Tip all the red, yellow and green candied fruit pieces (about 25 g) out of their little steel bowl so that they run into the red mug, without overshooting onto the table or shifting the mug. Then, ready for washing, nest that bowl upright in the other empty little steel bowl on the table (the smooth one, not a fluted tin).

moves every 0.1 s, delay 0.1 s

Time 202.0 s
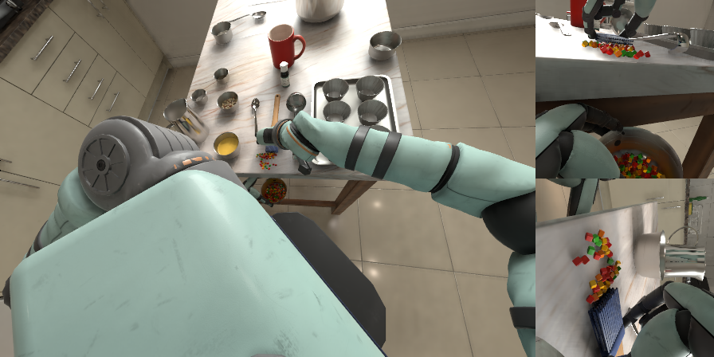C566 R483607329508579561401500512020t512517605i513561605m505537553e562558261 L478633297579560487485498401076t512508604i517418605m503420606e393566242 E552560

R500499498
R500499497 Lt501480503i500515501
R500499496500501500500
R501499495500502500500t501509498i501491498m500501500
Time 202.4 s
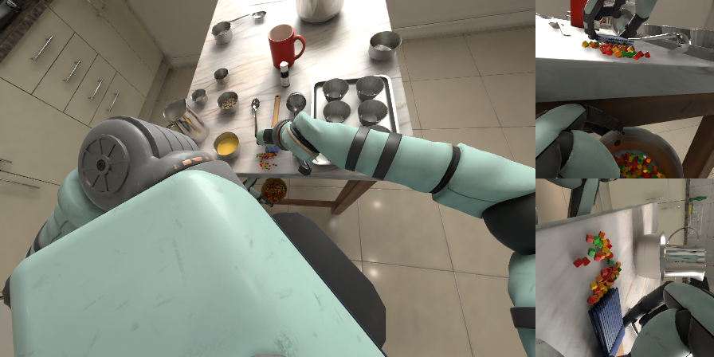C567 R483607329508579561401500513020t512517605i513561605m505537553e563558261 L478633297579560487485498401076t512508604i517418605m503420606e393566242 E552560

R501499494500502500500t501511498i501489498
R501499493500502500500t502512497i502487497
R500499493t502514497i502486497
R500499493t502515496i502484496m500500499
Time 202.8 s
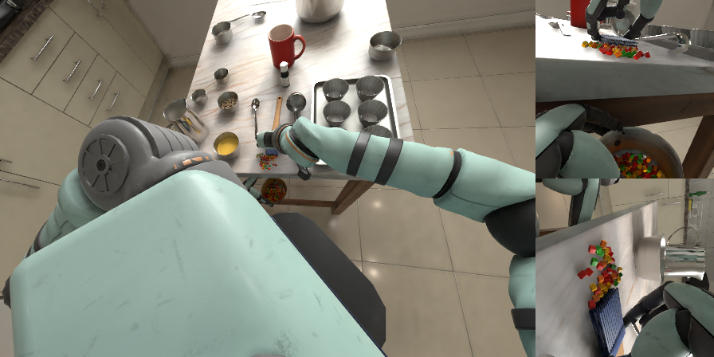C566 R484607327509579561401500516019t512518604i513561605m505538553e564560260 L478633297579560487485498401076t512507604i517418605m503420606e393566242 E552560

R500499493
R499499493t502515497
R499499493t502512497i502487497
R499499493t501507499i501492499
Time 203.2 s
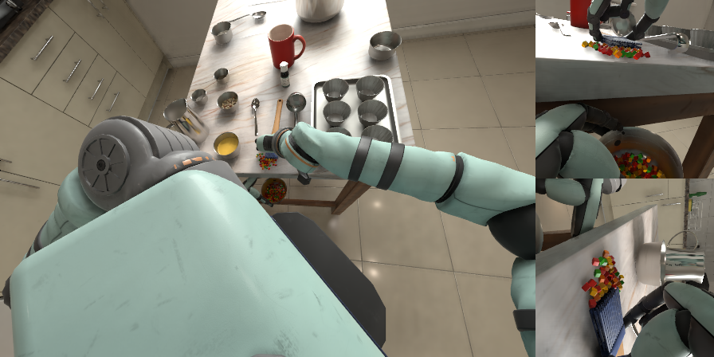C566 R484607324509579561401500516019t512518604i513561605m505538552e565561259 L478633297579560487485498401076t512507604i517418605m503420606e393566242 E552560

R499499493t501506499i501493499e501497500
R499499493t501508499i501491499
R499499493t501510498i501489498
R499499494t501509498i501491498
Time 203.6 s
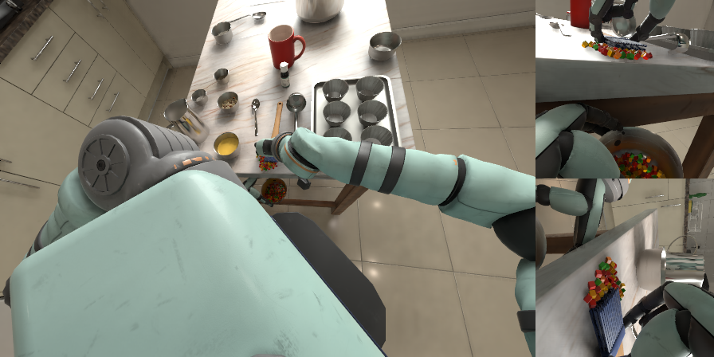C566 R483607321509579561401500516020t512517604i512561605m505538552e566560259 L478633297579560487485498401076t512507604i517418605m503420606e393566242 E552560

R500499496t502511498i502490498
Rt501507499i501494499
Ri501493499
Rt501509499i501491499
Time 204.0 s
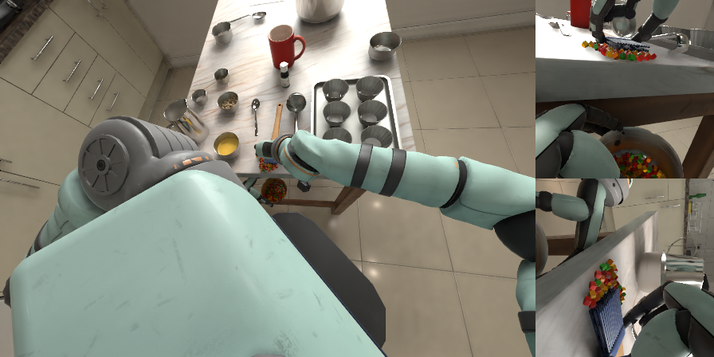C566 R483607320509579561401500516020t512517604i513561605m505538552e566561259 L478633297579560487485498401076t512507604i517418605m503420606e393566242 E552560

Rt502511498i502489498
Rt502513498i502488498
Rt502514497i502486497
Rt502516497i502484496 L498498499
L495498499501502500500
